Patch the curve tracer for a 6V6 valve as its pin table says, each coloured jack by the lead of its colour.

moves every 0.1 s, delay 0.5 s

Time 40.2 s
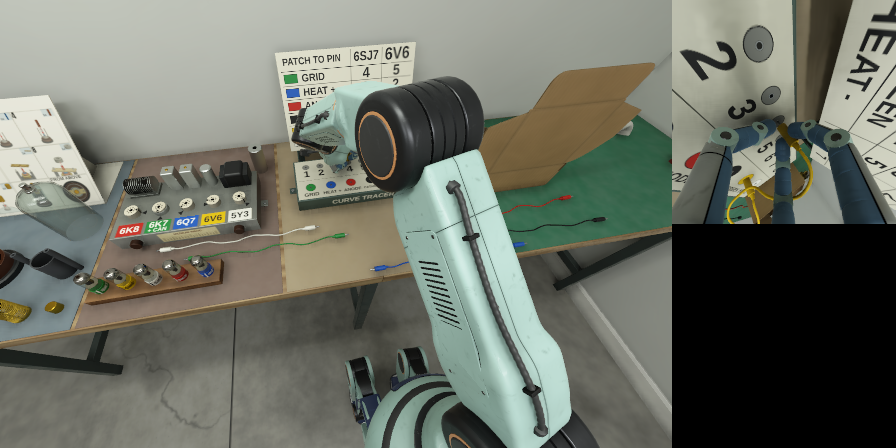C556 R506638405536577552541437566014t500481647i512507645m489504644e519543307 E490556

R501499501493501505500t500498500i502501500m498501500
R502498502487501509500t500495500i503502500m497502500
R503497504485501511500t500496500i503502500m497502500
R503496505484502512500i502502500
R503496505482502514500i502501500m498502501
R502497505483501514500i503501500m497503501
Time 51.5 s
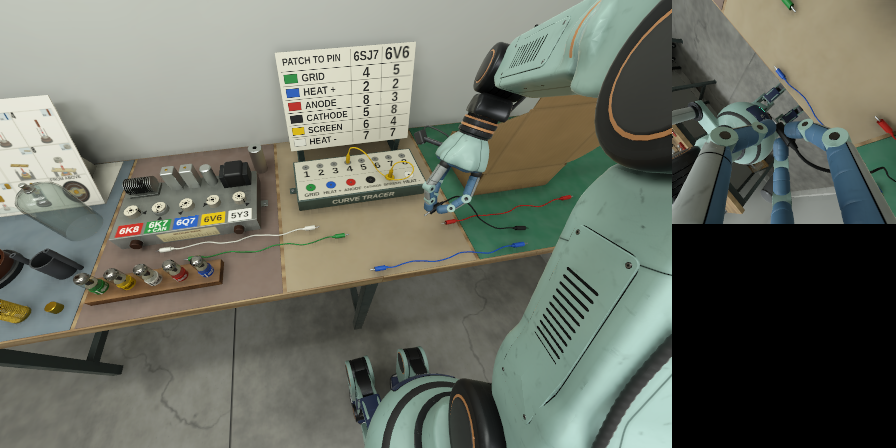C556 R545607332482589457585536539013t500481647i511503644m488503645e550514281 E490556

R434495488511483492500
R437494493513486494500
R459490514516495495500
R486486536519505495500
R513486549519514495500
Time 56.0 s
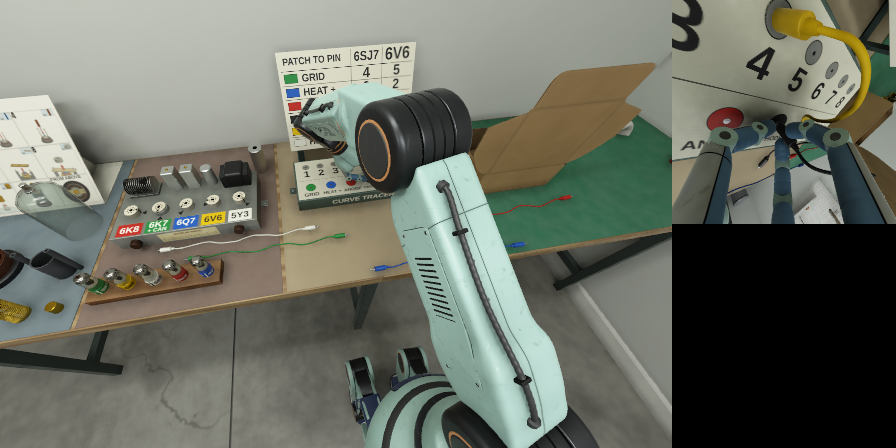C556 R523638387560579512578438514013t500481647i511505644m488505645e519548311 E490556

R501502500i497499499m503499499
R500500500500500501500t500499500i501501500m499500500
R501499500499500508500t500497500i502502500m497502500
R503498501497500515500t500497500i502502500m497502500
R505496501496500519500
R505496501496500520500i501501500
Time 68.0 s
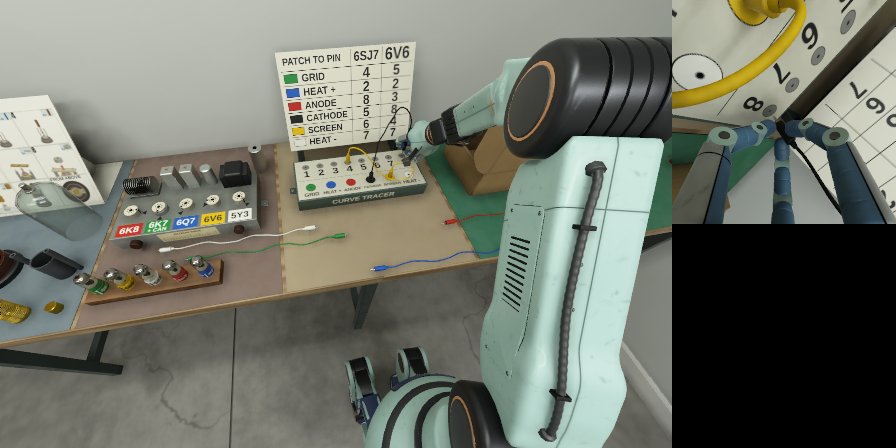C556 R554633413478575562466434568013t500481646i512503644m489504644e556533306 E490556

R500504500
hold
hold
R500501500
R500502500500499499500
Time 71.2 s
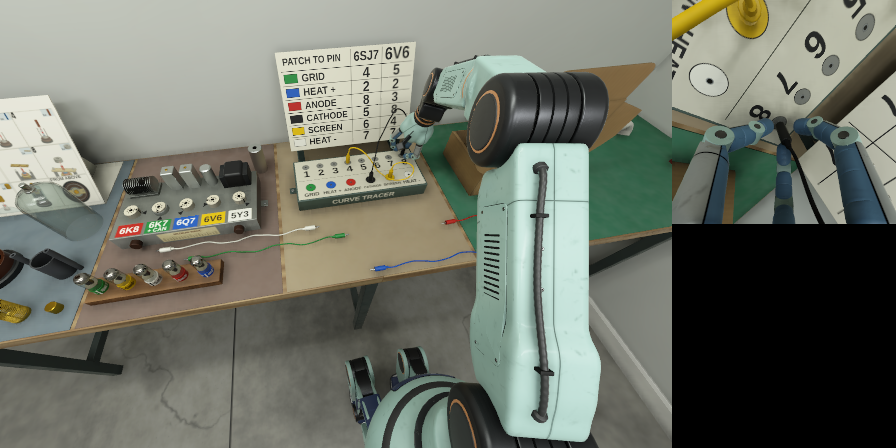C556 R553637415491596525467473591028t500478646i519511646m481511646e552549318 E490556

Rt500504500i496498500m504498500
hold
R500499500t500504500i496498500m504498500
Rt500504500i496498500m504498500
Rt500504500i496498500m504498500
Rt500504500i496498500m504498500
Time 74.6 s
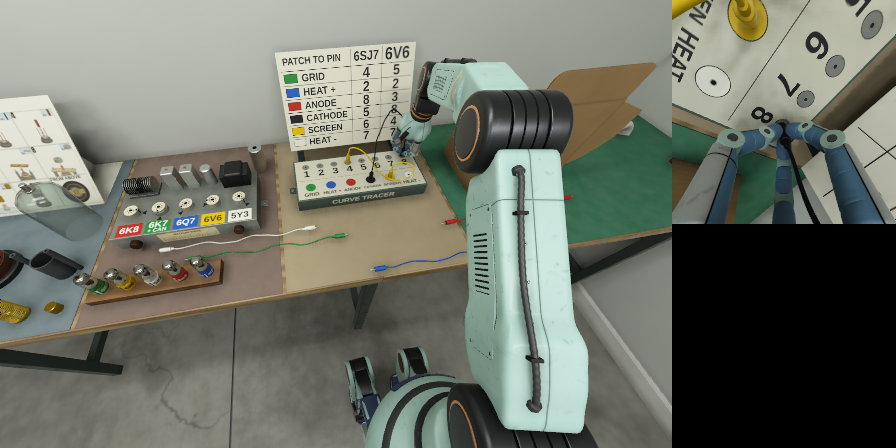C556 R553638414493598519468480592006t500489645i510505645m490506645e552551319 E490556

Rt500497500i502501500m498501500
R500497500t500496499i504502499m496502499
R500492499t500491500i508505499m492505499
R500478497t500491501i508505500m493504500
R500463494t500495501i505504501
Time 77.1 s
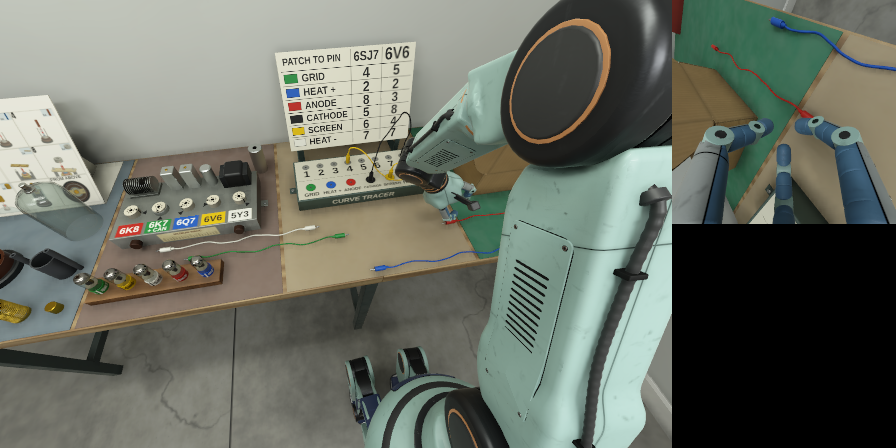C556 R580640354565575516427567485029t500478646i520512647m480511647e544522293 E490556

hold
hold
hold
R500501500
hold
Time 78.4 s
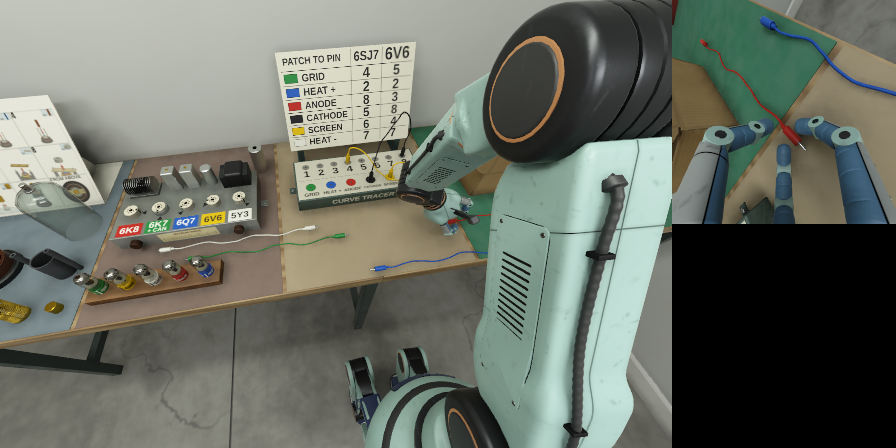C556 R581646353565574516428567482028t500478646i519511646m481511646e543526297 E490556

Rt500494504i507507505m493507505
Rt500494503i508508505m492508505
R501501500i509509505m491510505
Rm494506503
Ri506506503
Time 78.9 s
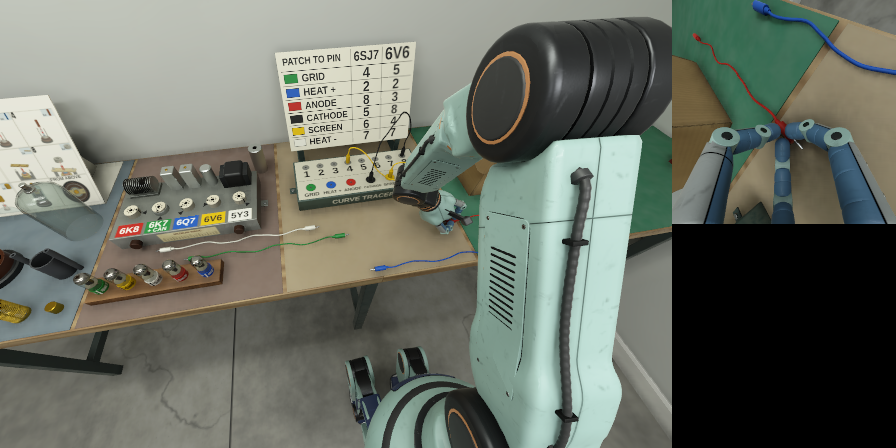C556 R580651355565574515428567483009t500486643i511504643m489504643e543529301 E490556

Ri496499501m503499501
R500502500i487493493m513493493
hold
Ri491497495m510497494
Ri492501497m509500497
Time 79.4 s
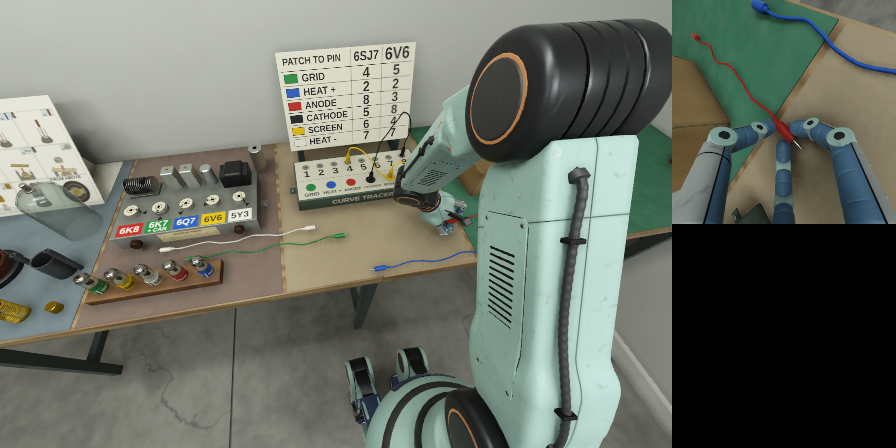C556 R580651355565574515428567483020t500481646i515508646m485508646e543529301 E490556

Rm508501497
hold
hold
hold
hold
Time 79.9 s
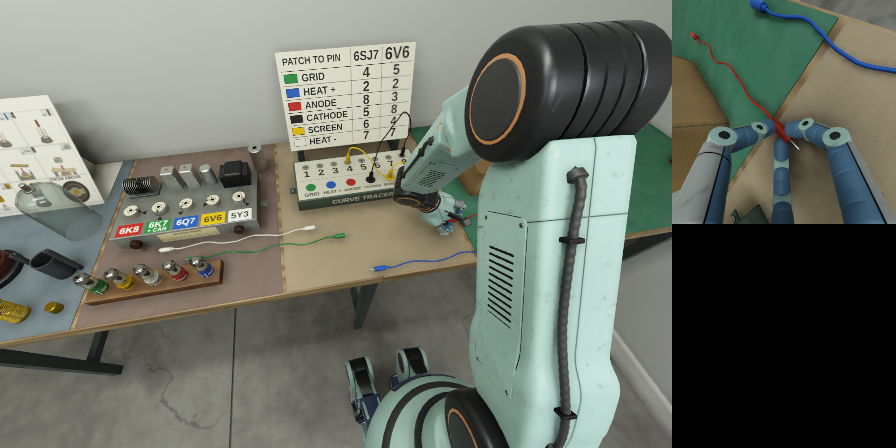C556 R580652355565574515428567483014t500481646i512504644m488503644e543529302 E490556

R500495500
R498492499
R487494494
R475498490
R469500488
R469501487
R469501487
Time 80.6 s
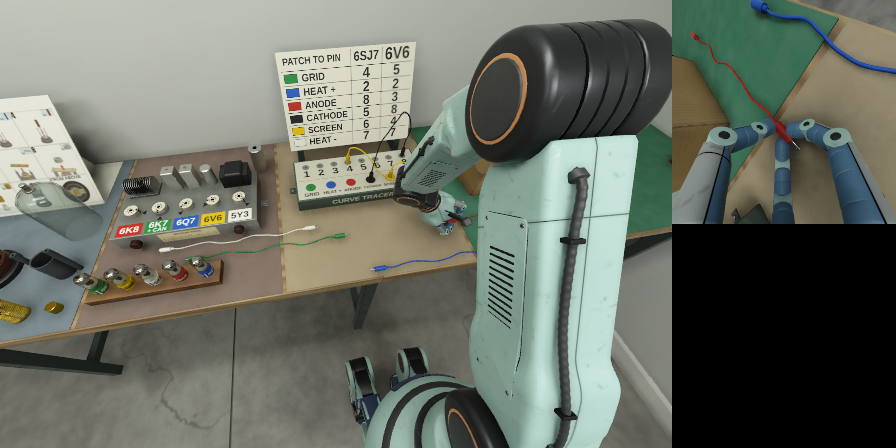C556 R580650355565574515428567483014t500481646i512505644m488504644e543528300 E490556

R469500487
R469500488
R469501488
R469501487
R469500487
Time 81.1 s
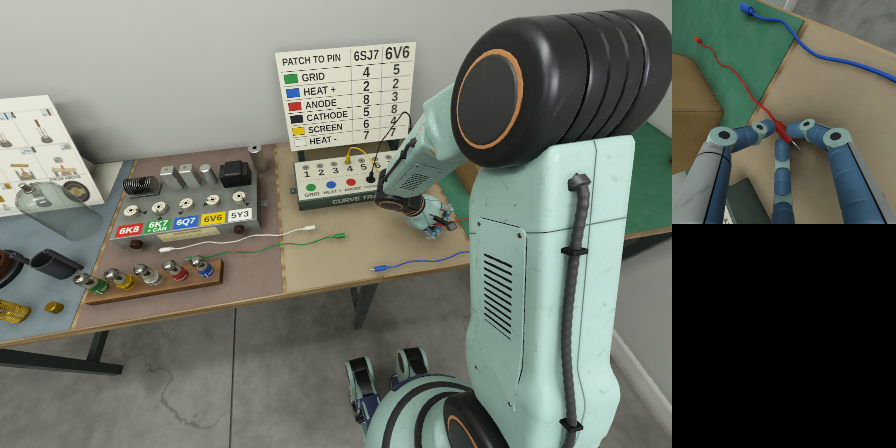C556 R566649349565574516428567483014t500481646i512505644m488504644e536527297 E490556

R470500488
R469501488
R469501487
R472501488
R483505493
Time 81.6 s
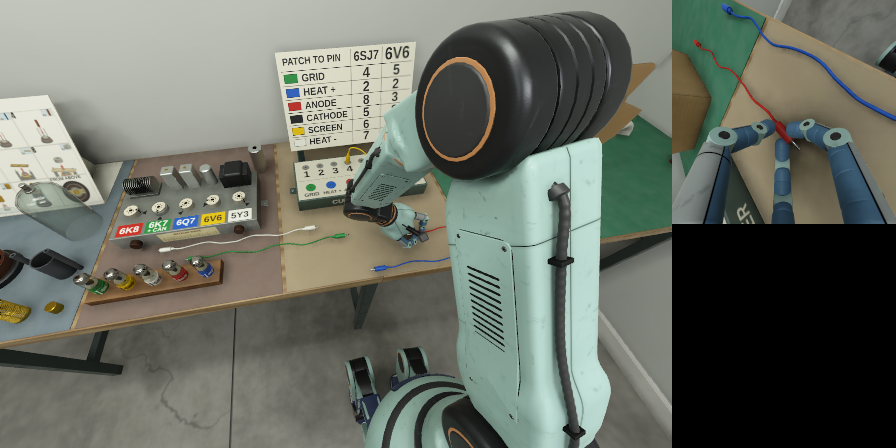C556 R549649342565574516428567483014t500481646i512505644m488504644e528527294 E490556

R494509498
R500507500
R501502500500500501500
hold
hold
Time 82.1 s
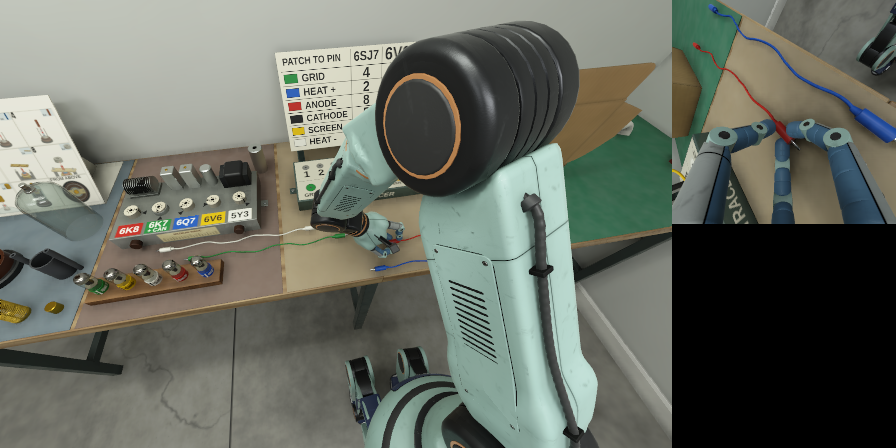C556 R534650335565574516428567483014t500481646i512505644m488504644e520528293 E490556

Ri496500498m504500498
R500500500i499500500m501500500
Rt500498500i502501500m498501500
Rt500495500i504502500m497502500
Rt500497500
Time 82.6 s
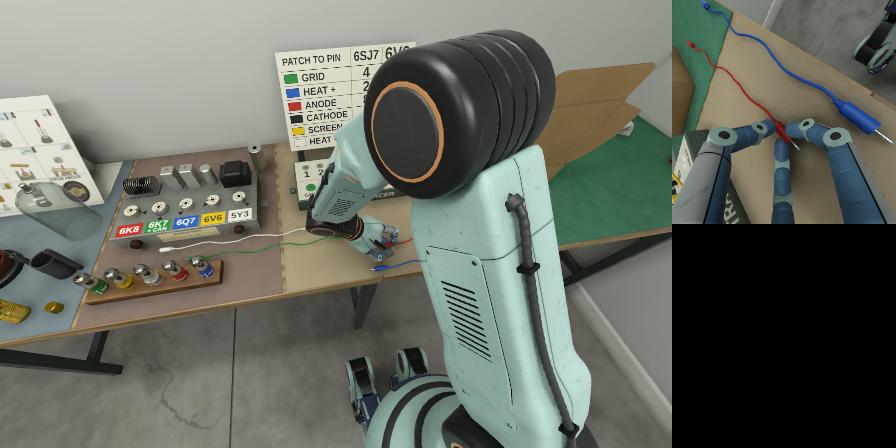C556 R533652335565574515428567483014t500481646i512504644m488504644e520529293 E490556

Rm498502500
Ri502502501
Rm498502501
Ri502502501
R500500501i502503501m498502501
hold
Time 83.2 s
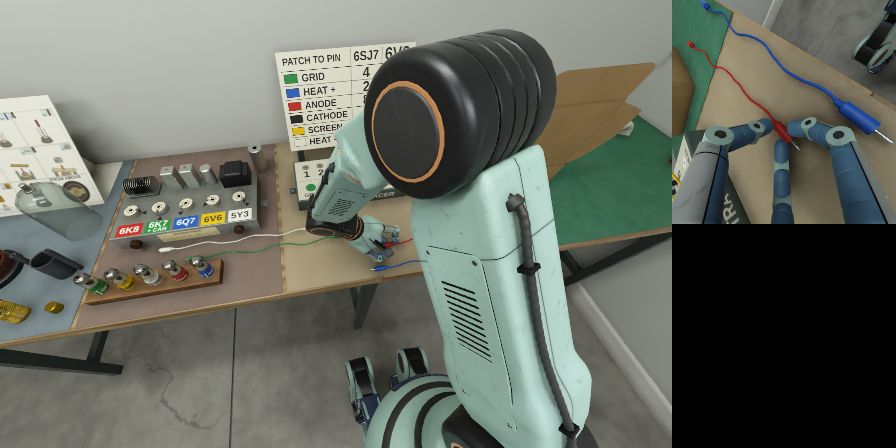C556 R533652335565574515428567483021t500477646i515505644m485505644e520529293 E490556

R500499500m498502501
R501496497i501503501
R502492493m500501500
R502488492i502502501m499502501
R501486496i503502501m498503501
R500489499i503502501m497503501
Ri502502501m498503501
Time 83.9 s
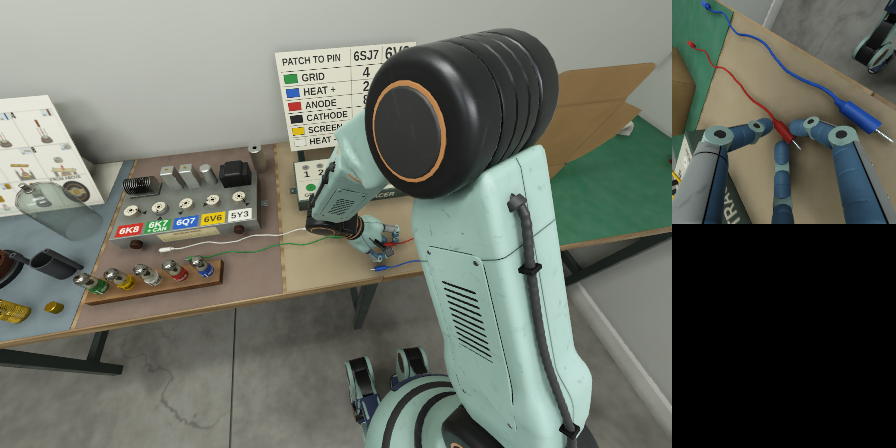C556 R533651335565575515428567483024t500477646i516508644m483507645e520528293 E490556

hold
Rm499501501
hold
R500495500501504501500t500502499i498499499m502499499
R501487501503512503500t500506498i493497498m507496497
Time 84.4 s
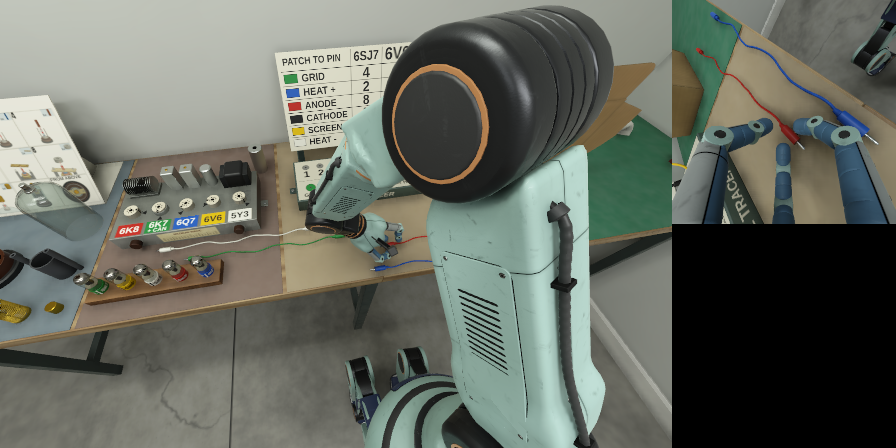C556 R534646333565575515427567483029t500477646i519510646m481510646e522524289 E490556

R501485502505522506500t500502500i498499500m503498499
R501490502507531509500t500504499i495497498m506497498
R501495503507537510500t500498502i503502502m497502502
R501496503506538509500t500498501
R502496503505539509500
R502496503504539509500
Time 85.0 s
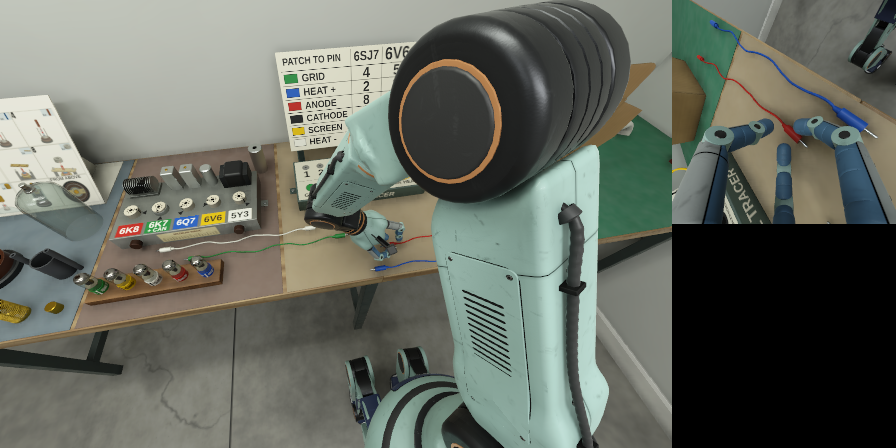C556 R534642333564576510424565494022t500480645i516509645m484509645e525522288 E490556

R503497503503538508500
R503497502502538508500
R503497502501539508500
R503498503499539508500
R504499503497539508500
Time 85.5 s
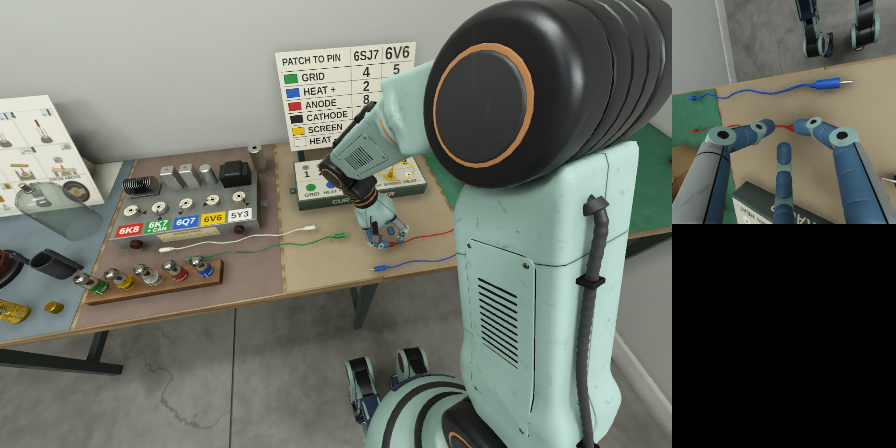C556 R534639333546587479432549555026t500479647i518511647m482511647e532523291 E490556

R504498503496539508500
R504499502494539508500
R504499502493538508500
R504500503492538508500
R504500502490537509500
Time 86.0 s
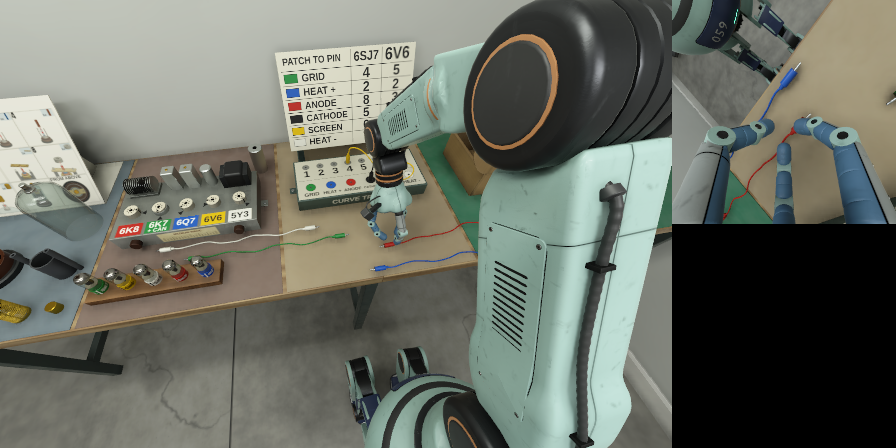C556 R534638334509591460481541589027t500479647i519511647m482511647e541524295 E490556

R504501502488537510500
R504502502487536510500
R504503502486536510500
R503503502485536511500
R503510503488528509500
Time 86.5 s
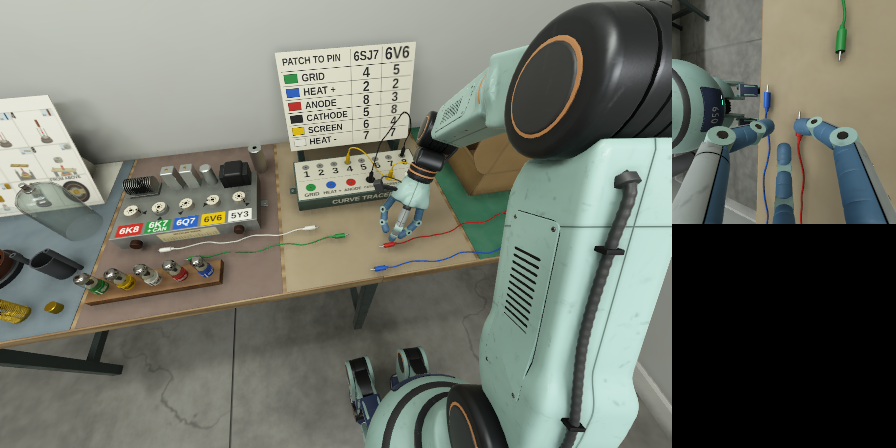C556 R535637335464584458538554575027t500479647i519511647m482511647e552526298 E490556

R503522504494514505500
R502523504
R501513503
hold
hold
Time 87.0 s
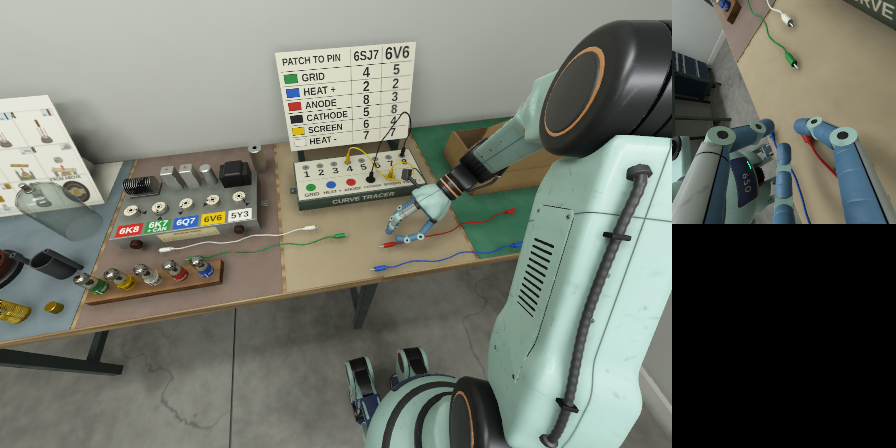C556 R536639338425563478560578519027t500479647i519511647m482511647e563530302 E490556

R500500499500500500500
hold
hold
hold
hold
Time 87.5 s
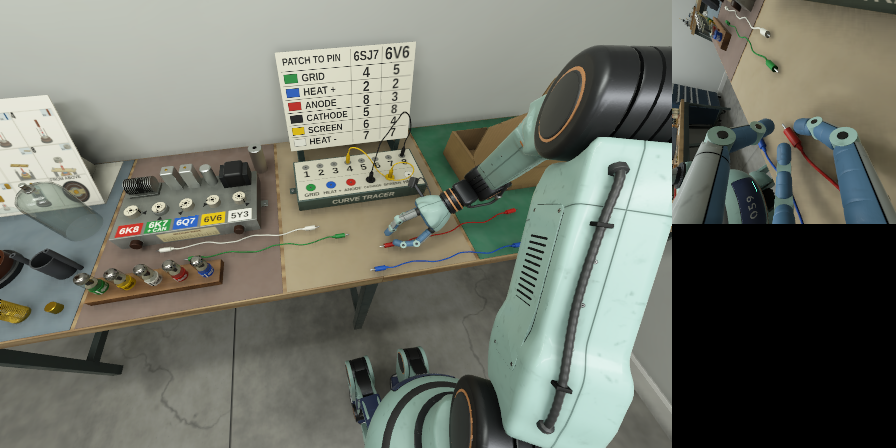C556 R536645339424561480559579516027t500479647i519511647m482511647e565535306 E490556

R500504493500502500500t500503499i496498498m503498498
R499509488500503500500t500508497i489494495m510494495
R499511492t500503499i495497498m505497498
R500511498t500507497i490494495m510494496
R500509500t500497502i505503503m495503503
R500507500t500496502
Ri507506504m493506504
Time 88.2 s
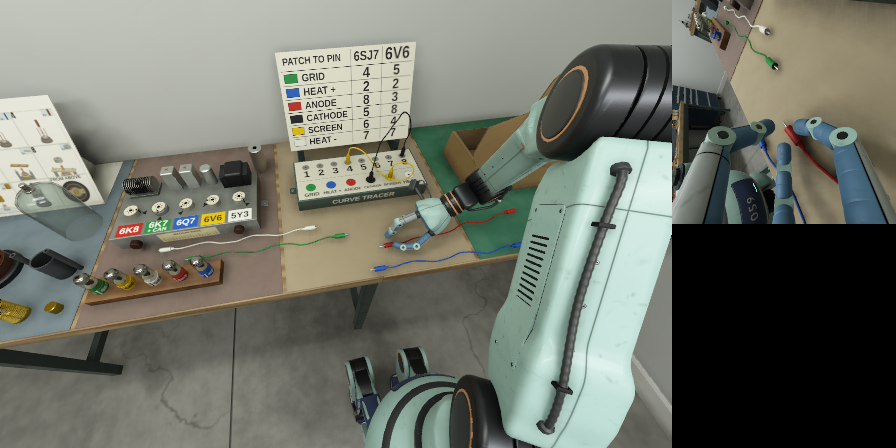C556 R536647336423561482560579514019t500482645i514509645m485509645e565535305 E490556

R500501500
Ri505504502
Rm496504502
Ri505505502
Ri494498501m506498501
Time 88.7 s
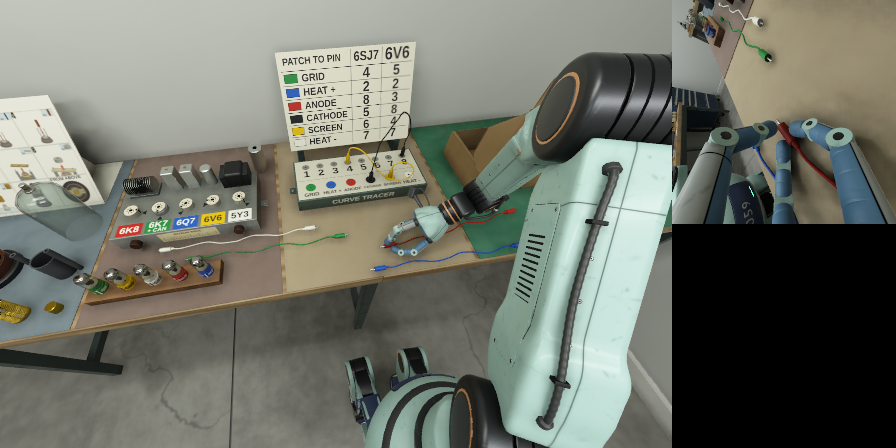C556 R536651335423561482560579514018t500481646i514507645m485507645e566537307 E490556

Ri484492492m516492492
hold
Ri488496493m512496493
Ri489500495m511500495
R500500500
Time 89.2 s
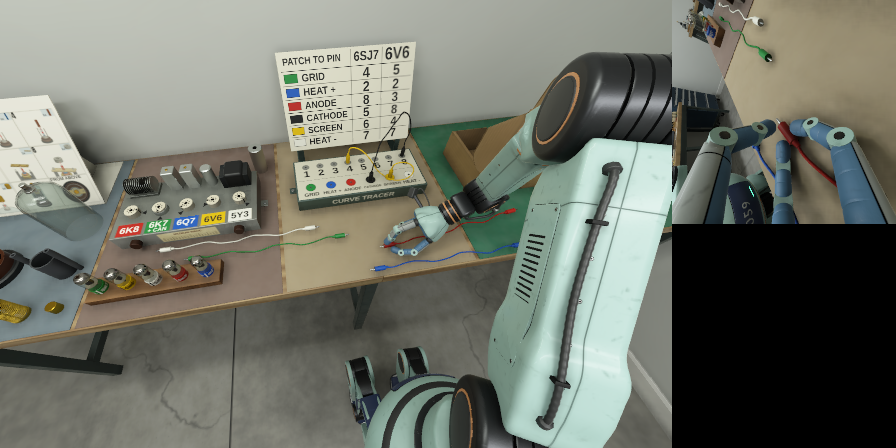C556 R536651335423561482560579514019t500481646i515507646m485507646e566537307 E490556

hold
hold
hold
hold
R496481499501497497500
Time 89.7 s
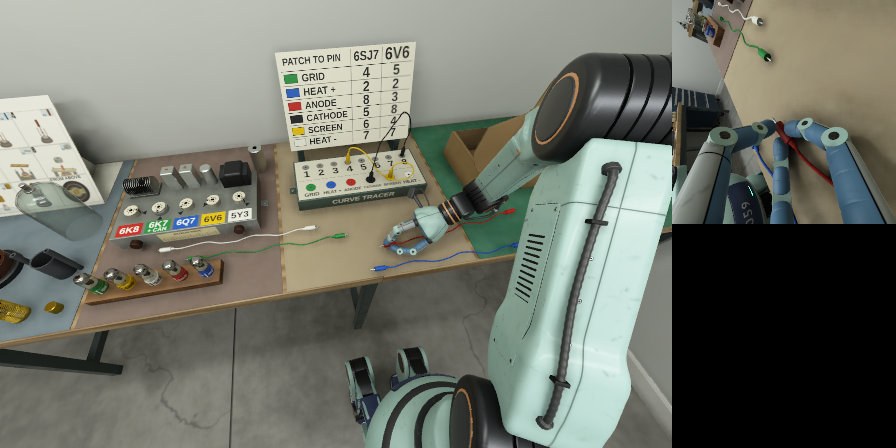C556 R536651335423561482560579514013t500481646i512503644m489502644e566537308 E490556

R490461498502493493500
R472453492503484488500
R454456488502476484500
R442463485503471480500
R438469483505469478500
R436471482509470477500
R435472483513472477500
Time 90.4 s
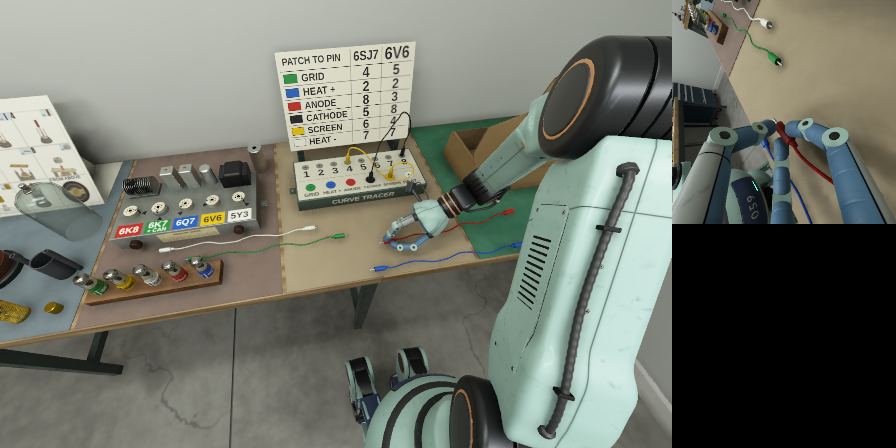C556 R533641334429567478564574520013t500481646i512503645m489503644e558526298 E490556

R439472492519477478500
R448474506523484480500
R477484530525497481500
R508495551525508481500
R524501561525512481500
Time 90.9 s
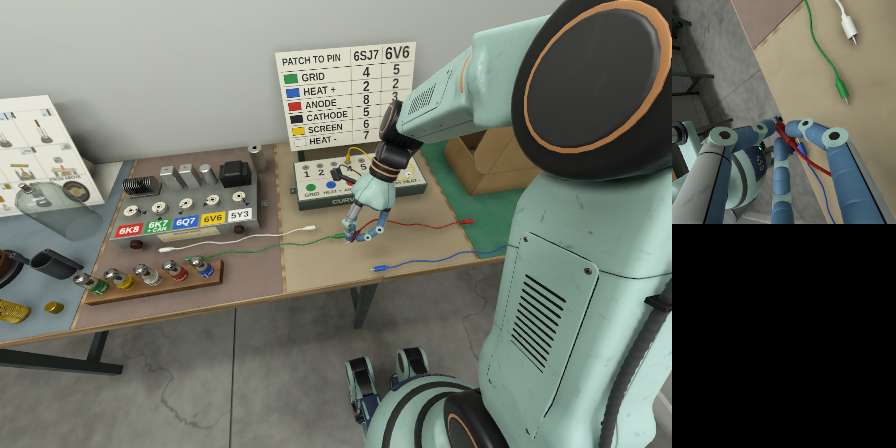C556 R503623325480590462565541564013t500481646i512503645m489503644e537515280 E490556

R529504562525513482500
R529505561525513484500
R530508560524512486500
R529520556521510487500
R525532548516508488500
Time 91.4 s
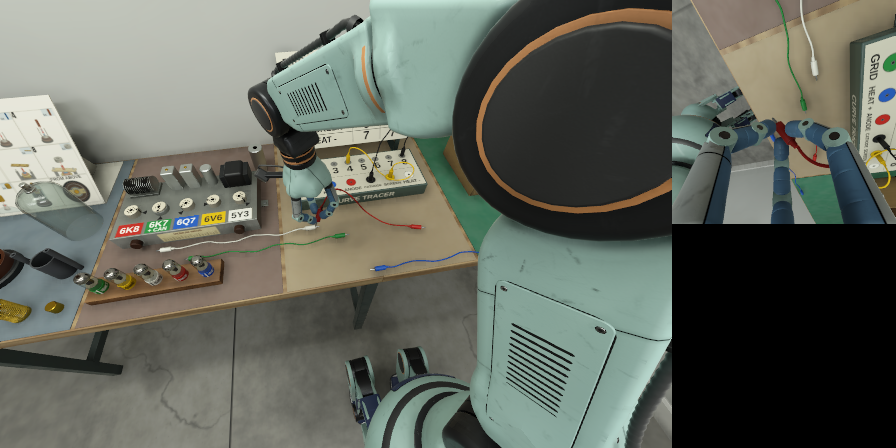C556 R491614341522597502563484576013t500481646i512503645m489503644e527517279 E490556

R516539530509504491500
R508539513504501495500
R503527511
R500511516
R499503513
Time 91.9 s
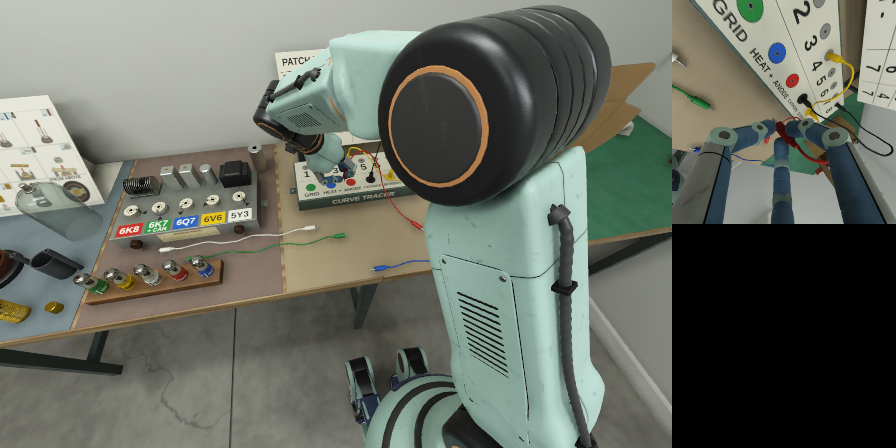C556 R506620373550580532566440546013t500481646i512503645m489503644e519529294 E490556

hold
hold
hold
hold
hold
